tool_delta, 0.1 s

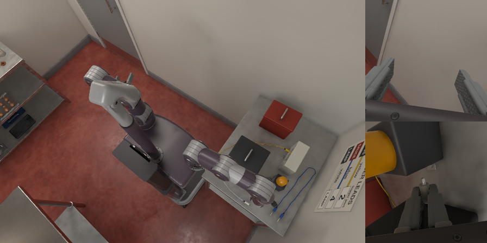R 361 1367 179, 42 76 49, -47 65 -60, 12. L -480 1095 801, 11 25 96, 96 -28 -4, 94. Base. Camera 1451, -9 91 40, 99 10 0

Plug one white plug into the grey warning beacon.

R499495529500501500488 L500500500500500500500
